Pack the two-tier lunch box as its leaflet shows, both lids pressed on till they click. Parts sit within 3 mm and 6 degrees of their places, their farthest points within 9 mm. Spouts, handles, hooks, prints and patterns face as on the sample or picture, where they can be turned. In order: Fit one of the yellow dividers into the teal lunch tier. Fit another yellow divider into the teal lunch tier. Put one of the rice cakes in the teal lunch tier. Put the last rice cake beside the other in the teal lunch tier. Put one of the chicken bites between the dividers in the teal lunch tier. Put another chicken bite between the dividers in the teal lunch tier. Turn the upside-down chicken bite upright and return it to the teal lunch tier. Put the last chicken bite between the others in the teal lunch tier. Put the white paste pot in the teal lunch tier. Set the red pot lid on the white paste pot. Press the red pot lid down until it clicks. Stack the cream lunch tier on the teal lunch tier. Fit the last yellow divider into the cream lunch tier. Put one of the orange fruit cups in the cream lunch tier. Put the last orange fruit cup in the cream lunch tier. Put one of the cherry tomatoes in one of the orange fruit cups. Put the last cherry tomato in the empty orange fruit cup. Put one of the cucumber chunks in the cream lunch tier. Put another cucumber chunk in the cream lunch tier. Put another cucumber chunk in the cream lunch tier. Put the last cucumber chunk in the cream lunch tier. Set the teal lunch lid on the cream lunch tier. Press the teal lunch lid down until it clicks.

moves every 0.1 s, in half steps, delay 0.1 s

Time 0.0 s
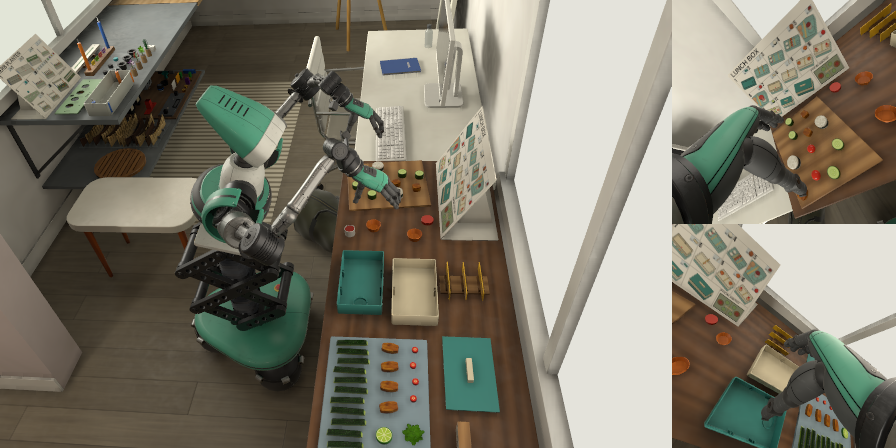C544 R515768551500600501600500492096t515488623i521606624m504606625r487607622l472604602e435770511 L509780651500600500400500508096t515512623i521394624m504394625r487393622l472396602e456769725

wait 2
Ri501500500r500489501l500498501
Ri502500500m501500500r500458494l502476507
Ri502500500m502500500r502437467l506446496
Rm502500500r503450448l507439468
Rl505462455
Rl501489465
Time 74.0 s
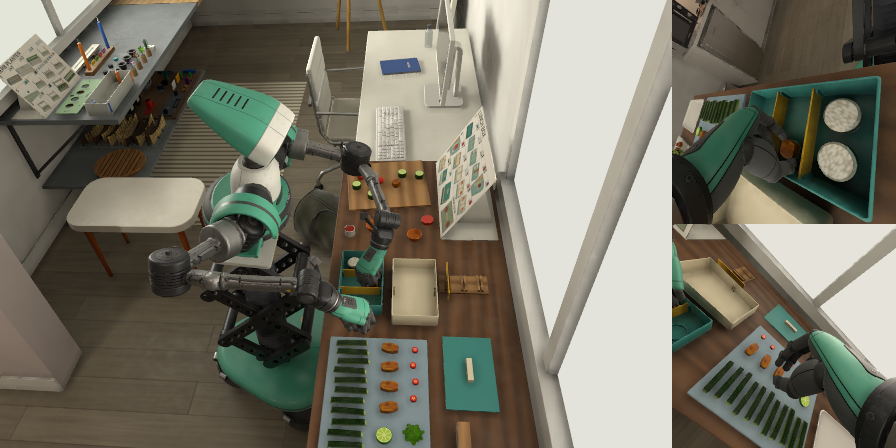C544 R498793457499600501600500509013t515533625i524561625m506561625r490540566l479539559e390739461 L509835529519598497578486561019t514477624i515431625m507457568r490458561l479460555e501785623

L496452502
L500428514502498501500
L507422533503494502500t500502500i500499499e511460528
L518444566505490503500t501506500i500493499m500500502r500500502l500500501e509470557
L524474593506484506500i500493500m500501503l500501502e503490582
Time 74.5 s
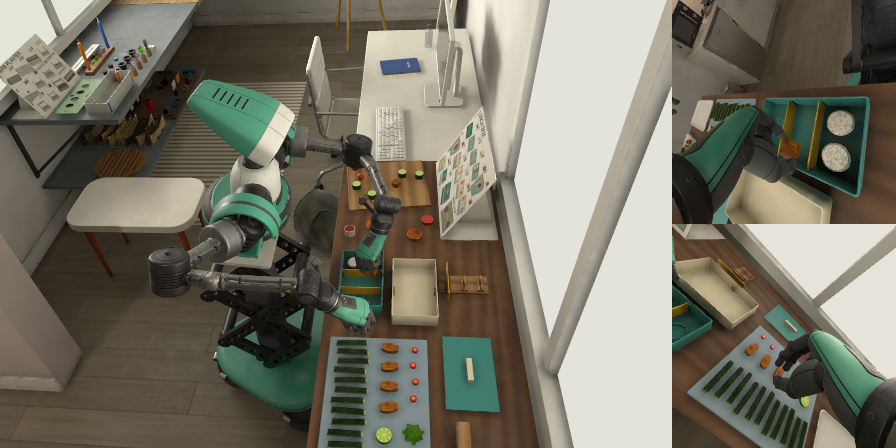C544 R498793457499600501600500509013t515533625i524561625m506561625r490540566l479539559e390739461 L510820534519598499577486563020t514478624i515431625m507456568r490458561l479460555e503779626

L528494610506482509500t501503500m500500505l501502503e496502592
L528498610506482509500r500500502e490502591
L528498610509484508500l500500502e486500586
L527496607509484508500m500500501r500500502e481498583
L527496607508482510500e476496579
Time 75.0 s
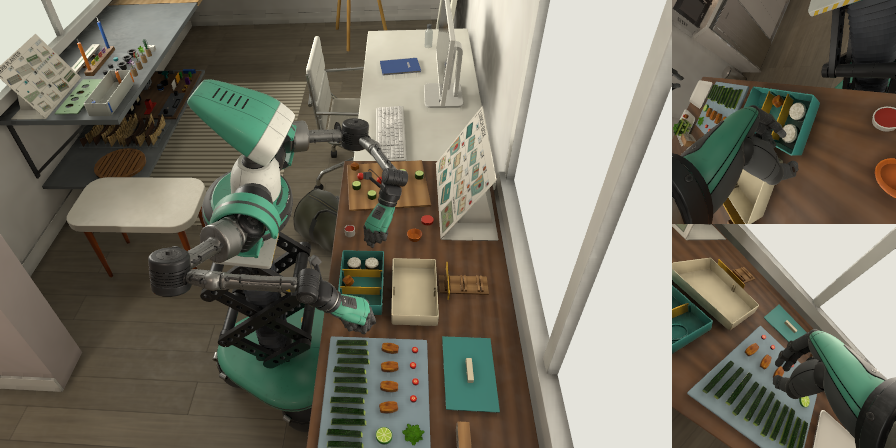C544 R498793457499600501600500509013t515533625i524561625m506561625r490540566l479539559e390739461 L517818565511599508566487574027t515482624i515424625m507457573r490459564l479461558e500778653

L529496608506482509500r500501501l500500501e471496576
L528496610506482509500m500500501r500501501e468494572
L528496610506484509500e467494567
L529496608506484509500e467494560
L529496608505482510500e466494554
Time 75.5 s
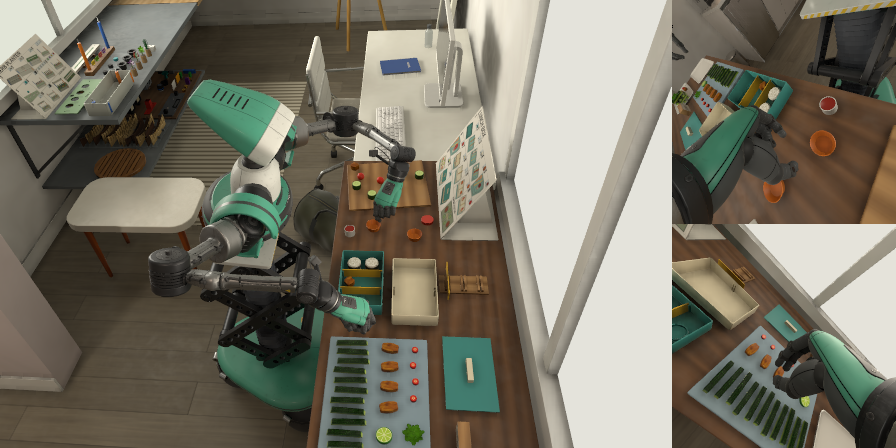C544 R498793457499600501600500509013t515533625i524561625m506561625r490540566l479539559e390739461 L524817593502599513554488583027t515482624i515424625m507457574r490460566l478461559e491777672

L529498608505482510500e464494550
L529496608505484510500e466492542
L528498610506484509500e470490536
L529496608505482510500
L529496608505482510500
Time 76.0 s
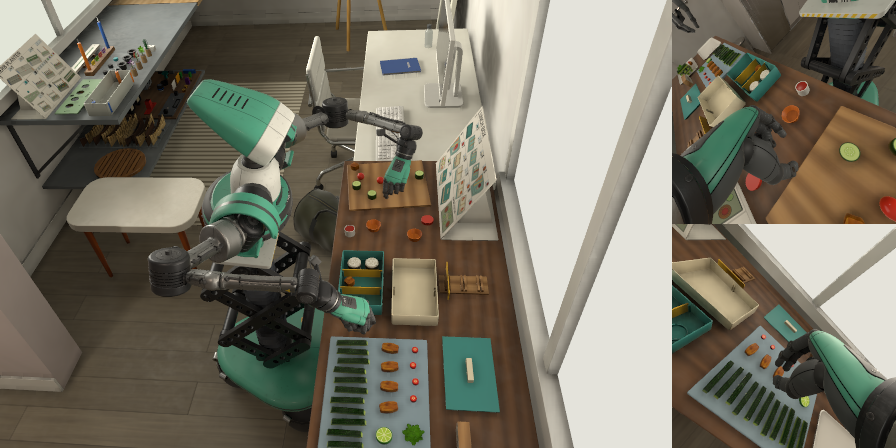C544 R498793457499600501600500509013t515533625i524561625m506561625r490540566l479539559e390739461 L531817622490598517542489590027t515482624i515424625m507457574r490460566l478461559e483775683

L530498609504484509500
L529500608504484509500
L526504601504484509500
L519522571503488507500
L510538537503494502500e499502502
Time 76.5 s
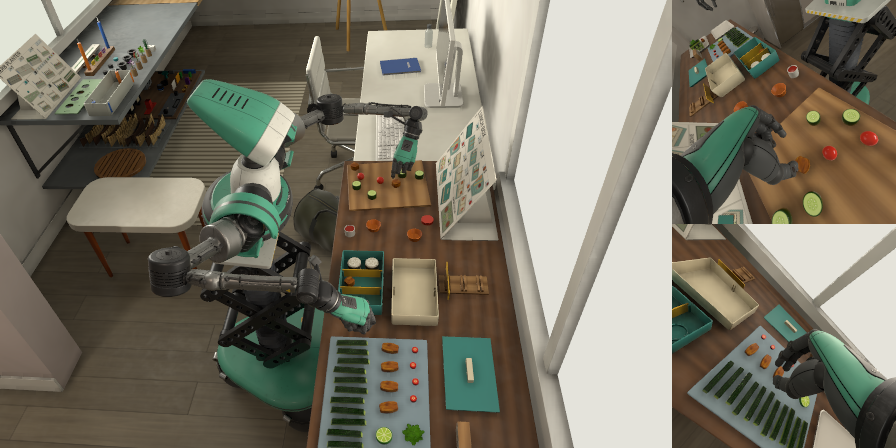C544 R498793457499600501600500509013t515533625i524561625m506561625r490540566l479539559e390739461 L537817647480597517530490595027t515482624i515424625m507457574r490460566l478461559e479774686

L503532514
hold
hold
L501498498500500500500
hold
hold
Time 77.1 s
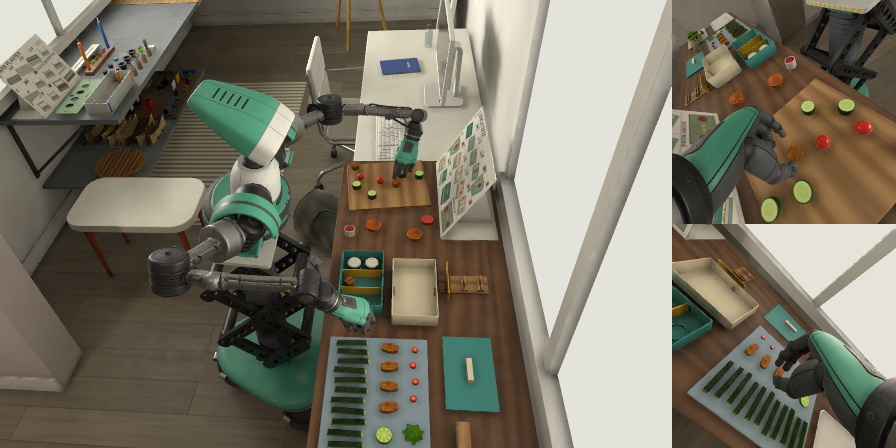C544 R498793457499600501600500509013t515533625i524561625m506561625r490540566l479539559e390739461 L538822650480596517529489595027t515482624i515424625m507457574r490460566l478461559e479775686

L499518497503500499500
L500536496
L499546497
L501542498502500501500
L500534500
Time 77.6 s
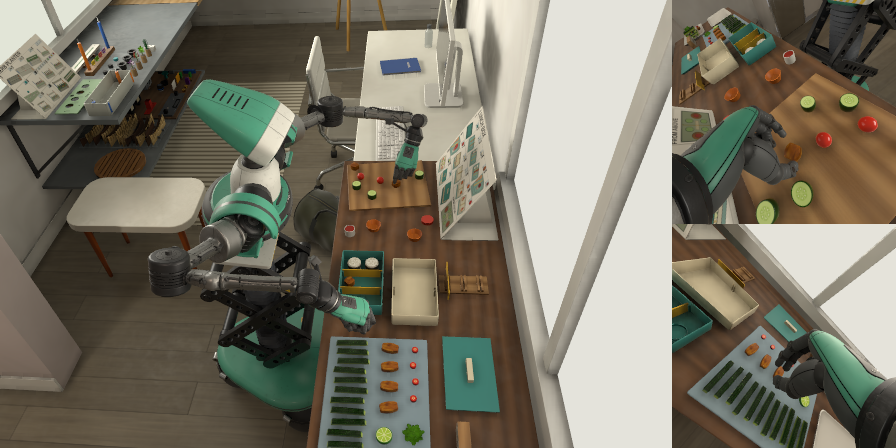C544 R498793457499600501600500509013t515533625i524561625m506561625r490540566l479539559e390739461 L538828649480596519529488595027t515482624i515424625m507457574r490460566l478461559e479777686

L500524500
L500514500
hold
hold
Lt501498500i500502500
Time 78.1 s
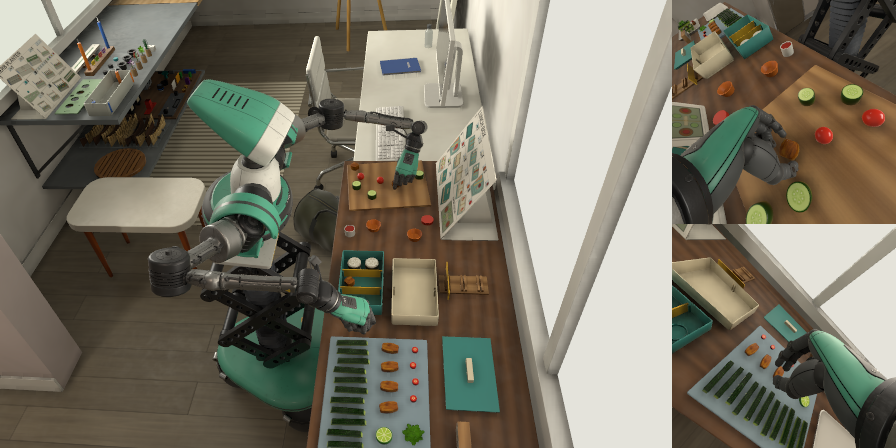C544 R498793457499600501600500509013t515533625i524561625m506561625r490540566l479539559e390739461 L538834649479596519529487595027t515482624i515424625m507457574r490460566l478461559e480779685

Lt501495500i500505500
hold
Lt500496500i500504500
Lt500497500i500504500
Lt500497500i500504500
Lt500497500i500504500
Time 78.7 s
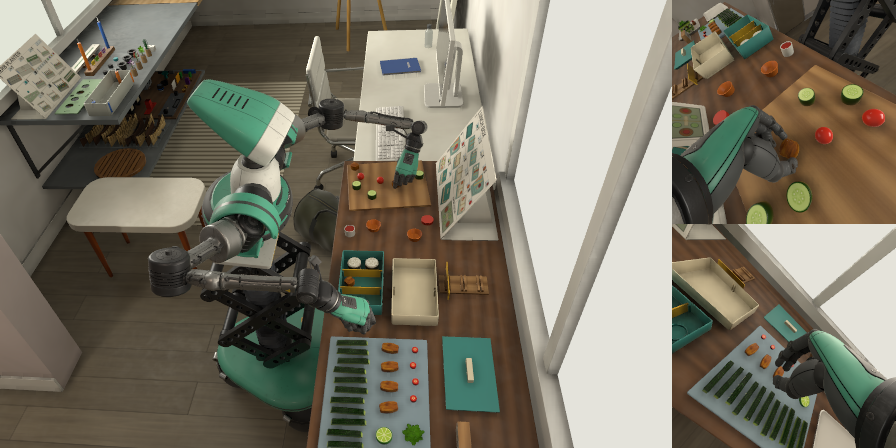C544 R498793457499600501600500509013t515533625i524561625m506561625r490540566l479539559e390739461 L538834649479596519529487595019t515477624i515430625m507457574r490460566l478461559e480779685

Lt499500500i500501500
Lt500497499i500504499m500500498r500500499l501499499
Lm500500497r500500497l501499498
Lt500495499i500505499m500500497l501500497
Lm500500497r500500497l500500498
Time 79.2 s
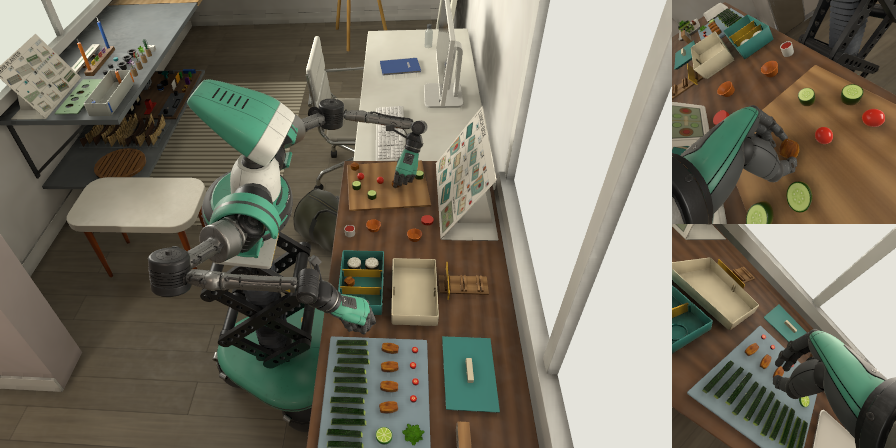C544 R498793457499600501600500509013t515533625i524561625m506561625r490540566l479539559e390739461 L538834649479596519529487595017t515476624i515432625m507457572r490459564l479460558e480779685

Lm500500497l500500498
Lr499499498
Ll500499499
L500494500
L497470498
L495444490500498500500
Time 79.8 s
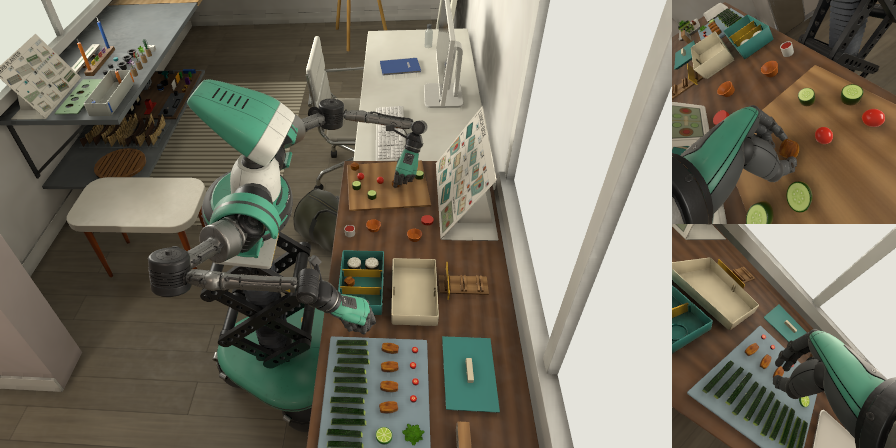C544 R498793457499600501600500509013t515533625i524561625m506561625r490540566l479539559e390739461 L538833649479596519529487595017t515476624i515432625m507457569r490459561l478460555e480778685

L486430465500492500500
L477434438500486500500
L468456416500480500500e491486511
L461480404500476500500e492492509
L460494399499474502500e494498506
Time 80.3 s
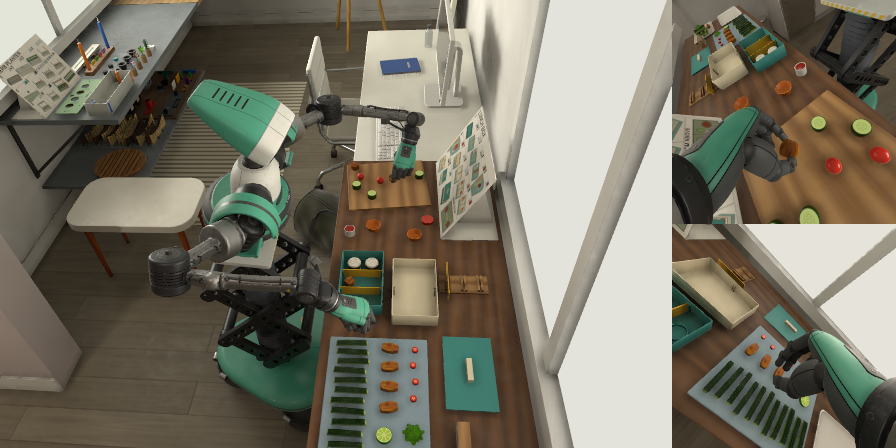C544 R498793457499600501600501509013t515533625i524561625m506561625r490540566l479539559e390739461 L533819635478596517518487598017t515476624i515432625m507457569r490459561l478460555e477774688

L459496396499474502500
L461496397497476501500
L461498397498476499500
L461498397500474500500
L458498398499474502500e518502483
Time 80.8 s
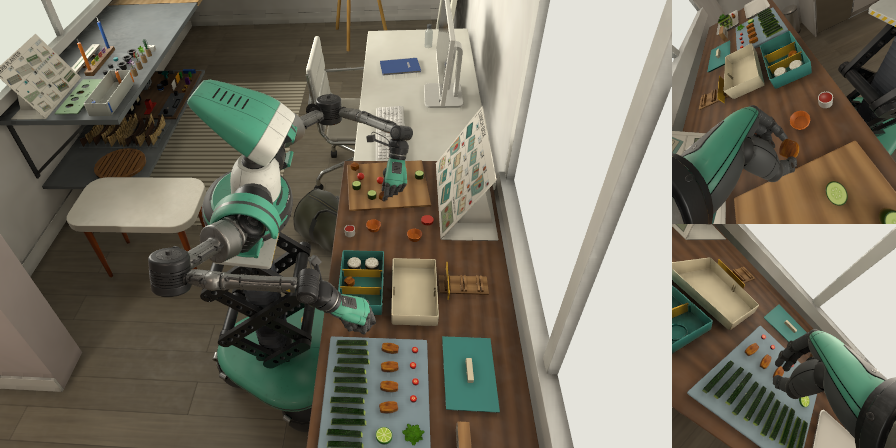C544 R498793457499600501600500509013t515533625i524561625m506561625r490540566l479539559e390739461 L523818608475596512496487599017t515476624i515432625m507457569r490459561l478460555e479776686

L458498398497476501500e524498477
L461496397498476499500
L461496397500474500500
L461496397500474500500
L460498399498474499500
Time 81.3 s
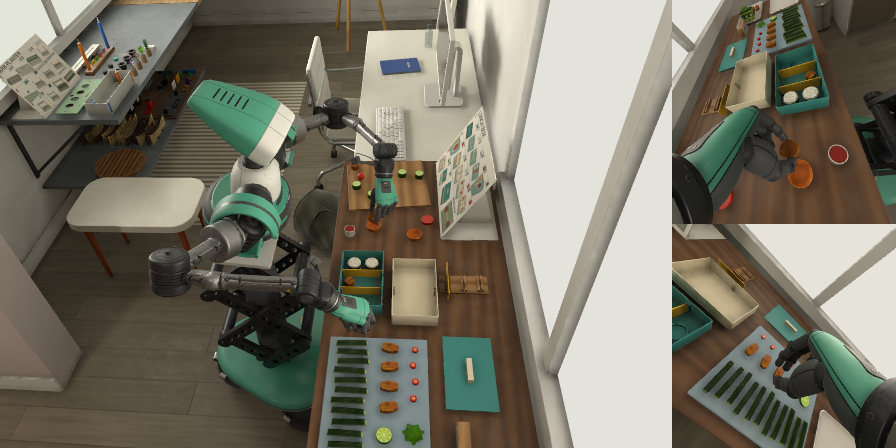C544 R498793457499600501600500509013t515533625i524561625m506561625r490540566l479539559e390739461 L513817583473596506476487596017t515476624i515432625m507457569r490459561l478460555e486776680

L460496399498474499500e540494440
L460496399500474500500e542490434
L461496397500474500500e541490427
L461498397498474499500e539494416
L463496398498476499500e533494410
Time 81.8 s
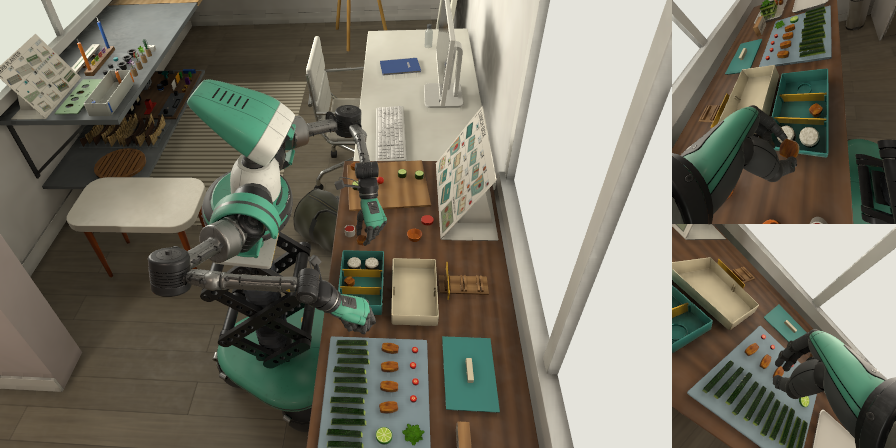C544 R498793457499600501600500509013t515533625i524561625m506561625r490540566l479539559e390739461 L503816556472596500455487588017t515476624i515432625m507457569r490459561l478460555e497774663

L461498400500476500500e529494402
L463504408500476500500e520496404
L472524435498482499500e510510435
L486536465498490499500e502516466
L495530490
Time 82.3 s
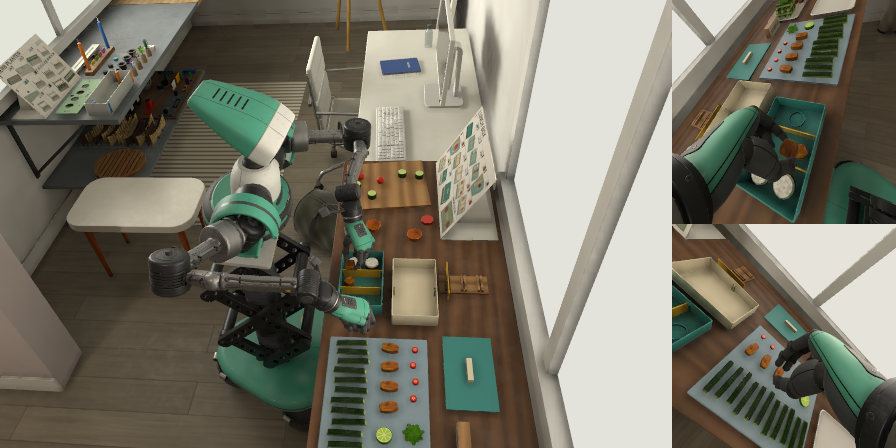C544 R498793457499600501600500509013t515533625i524561625m506561625r490540566l479539559e390739461 L493819531473596494438488577017t515476624i515432625m507457569r490459561l478460555e503775639

hold
hold
L500500500
L500504500
L503522502
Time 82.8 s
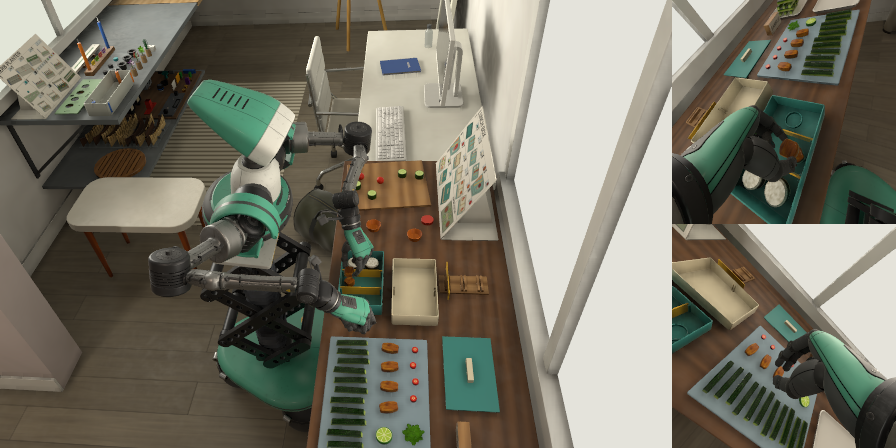C544 R498793457499600501600500509013t515533625i524561625m506561625r490540566l479539559e390739461 L493822531473596493437488577017t515476624i515432625m507457569r490459561l478460555e503776638

L505542503500502500500
L503554502
L502550501
L500532500
hold
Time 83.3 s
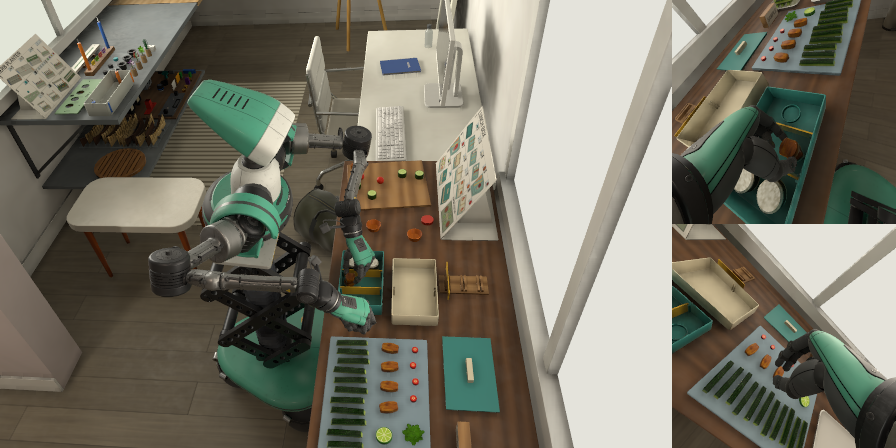C544 R498793457499600501600500509013t515533625i524561625m506561625r490540566l479539559e390739461 L494832531473596493438488577016t515476624i515433625m507457569r490459561l478460555e502781639

Lm500499499
hold
hold
Li500501500
Li500502500
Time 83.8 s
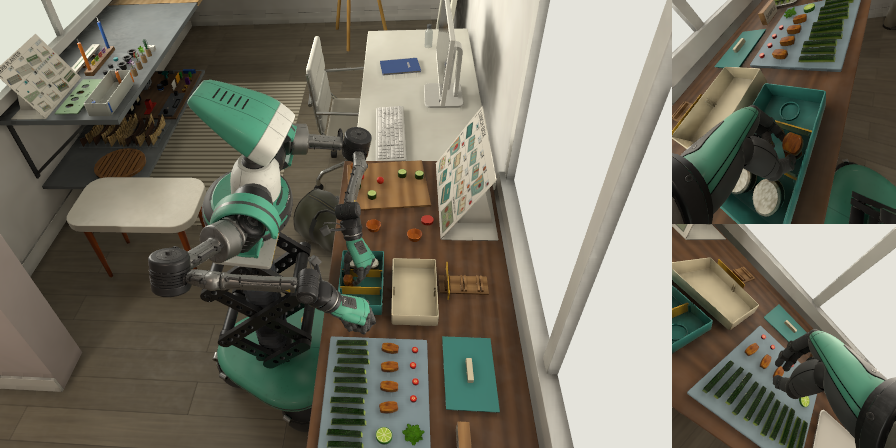C544 R498793457499600501600500509013t515533625i524561625m506561625r490540566l479539559e390739461 L494833531473596493438488577012t515472623i515436625m507456568r490459561l478460555e502782639

hold
Lt500498501
hold
Lt500498500i500502500
Lt500499500i500501500m500500501r500500501
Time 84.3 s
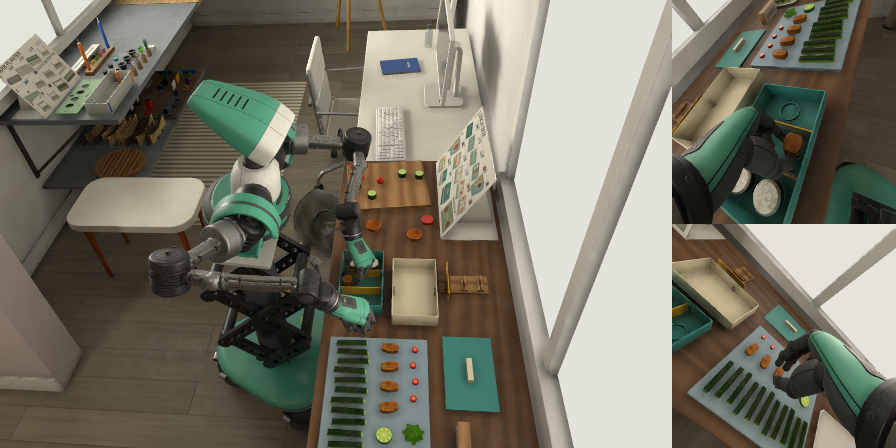C544 R498793457499600501600500509013t515533625i524561625m506561625r490540566l479539559e390739461 L494833531473596493438488577010t515471624i515437625m507456568r490459561l478460555e502781639

Lt500501500i500498500m500501503r500500502l500500502
Lt500503500i500495500m499501504r500499503
Lm499501504r500499503
Lt500503500m500500502r500500502l500500502
Lt500503500i500497500m500500502
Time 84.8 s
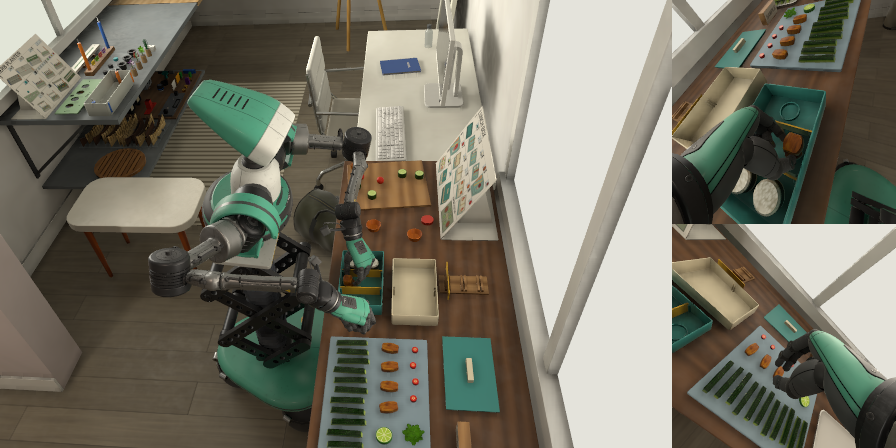C544 R498793457499600501600500509013t515533625i524561625m506561625r490540566l479539559e390739461 L494833531473596493438488577013t515473624i515433625m506457572r490458564l478460557e502781639

L500496500m500499502r500501501
L500494500l501501501
L502492501r500501501
L502490501
L503476502
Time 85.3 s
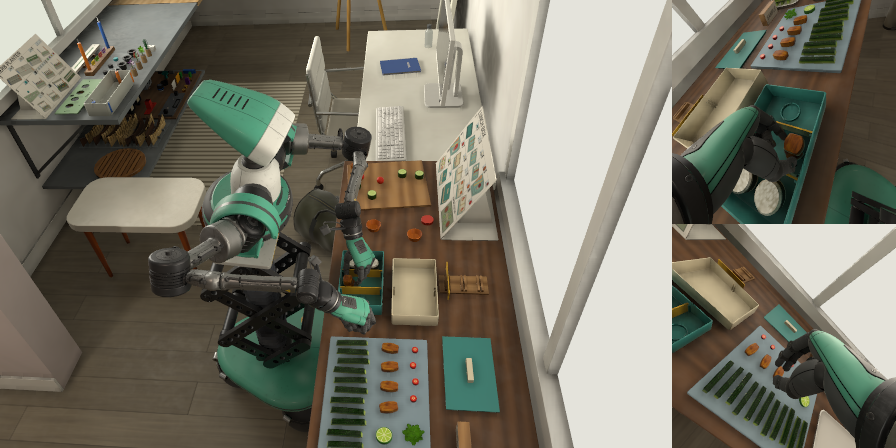C544 R498793457499600501600500509013t515533625i524561625m506561625r490540566l479539559e390739461 L494832531473596493438488577018t515476624i516430625m506456574r490460566l479461559e502781639

L503460502t500503500i499497500e503476502
L502454501501508498500e504470500
L498460499501516498500e504474498
L497474498500526496500t500503500i500498500
L496488495500534493500
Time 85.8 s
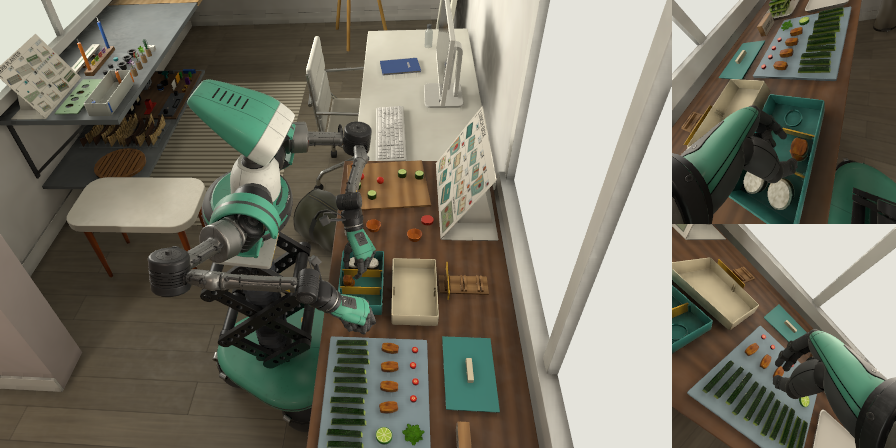C544 R498793457499600501600500509013t515533625i524561625m506561625r490540566l479539559e390739461 L494823531474596496444488582022t515479624i515427625m506456574r490460566l479461559e503776639

L496498495500536493500
L497502498500536493500
L497502498500536493500
L497500498500538493500
L495500497497538493500
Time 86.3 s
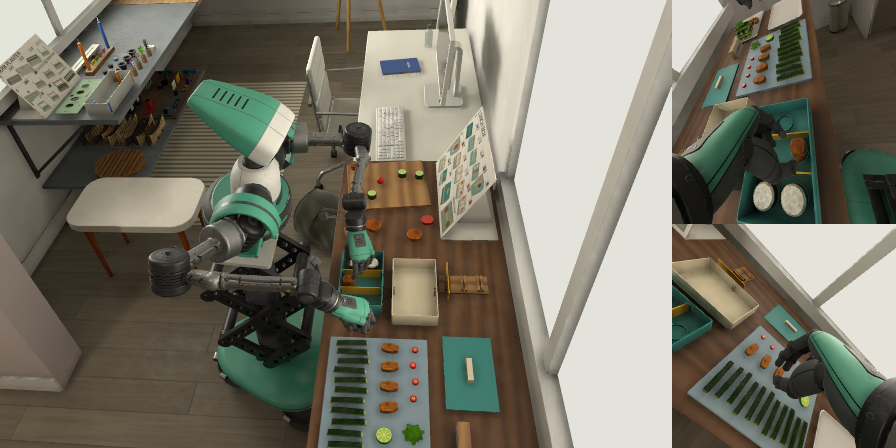C544 R498793457499600501600500509013t515533625i524561625m506561625r490540566l479539559e390739461 L493823531481598504476491597025t515481624i515426625m506456574r490460566l479461559e503776637

L497500498497536493500
L497500498497536493500
L497500498497538493500e501500491
L495502497497538493500
L497502498495536492500
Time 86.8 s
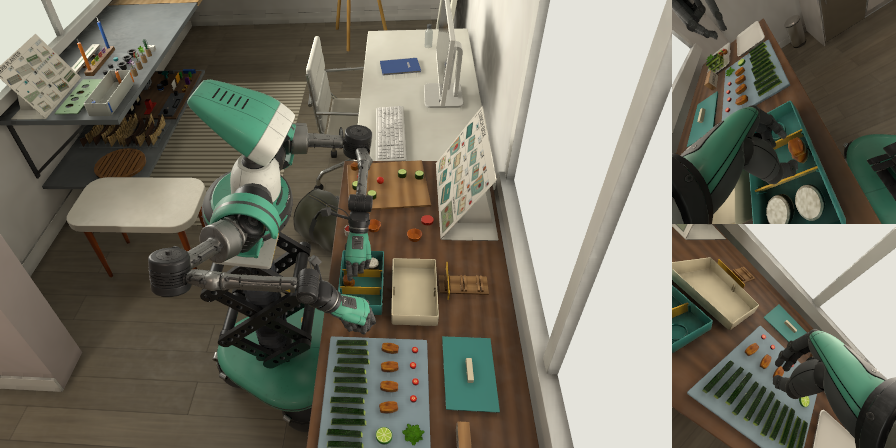C544 R498793457499600501600500509013t515533625i524561625m506561625r490540566l479539559e390739461 L493823530489599507509494599025t515481624i515426625m506456574r490460566l479461559e503777635

L494502498495536492500
L496502500497538493500
L496500500496538495500
L497500498493536496500
L497502498493536496500
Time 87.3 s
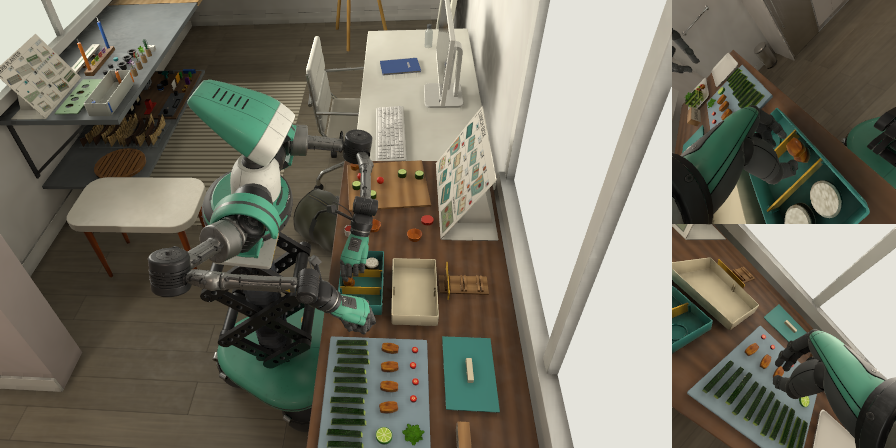C544 R498793457499600501600500509013t515533625i524561625m506561625r490540566l479539559e390739461 L492824529497600505541497591025t515481624i515426625m506456574r490460566l479461559e503780632

L498500499494536494500
L497500501493536496500
L496500500495534497500e500502486
L498502499497522498500
L500500500
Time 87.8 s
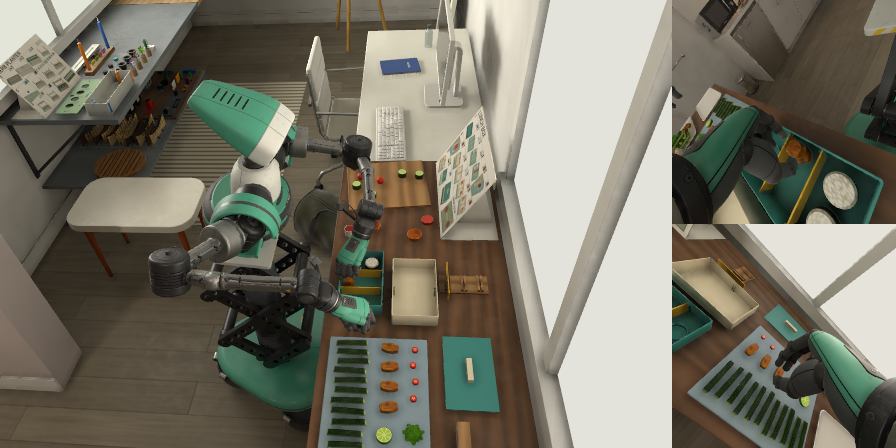C544 R498793457499600501600500509013t515533625i524561625m506561625r490540566l479539559e390739461 L491824529501600500565499576025t515481624i515426625m506456574r490460566l479461559e502782628

hold
L499498502500500500500
L500500500
L499506502499498502500
L498512503497496501500
L500514504497496501500
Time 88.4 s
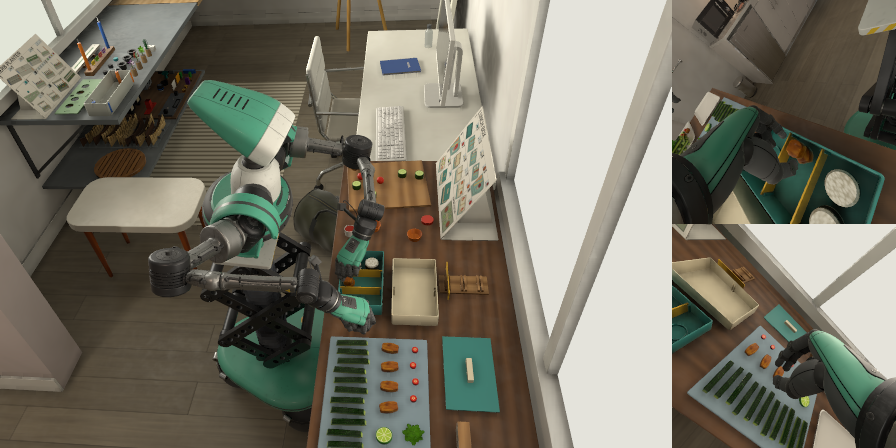C544 R498793457499600501600500509013t515533625i524561625m506561625r490540566l479539559e390739461 L491825529501600499565500576025t515481624i515426625m506456574r490460566l479461559e502783629

L500510504
L499506502
hold
hold
L500500500
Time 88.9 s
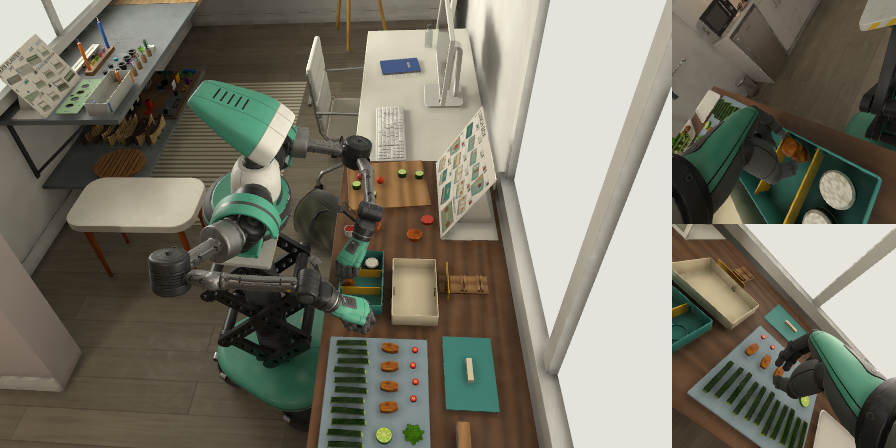C544 R498793457499600501600500509013t515533625i524561625m506561625r490540566l479539559e390739461 L491827530501600498564501577025t515481624i515426625m506456574r490460566l479461559e502784630

hold
L500502500
L502504501
L502508501498500499500
L500508500
hold
L500502500
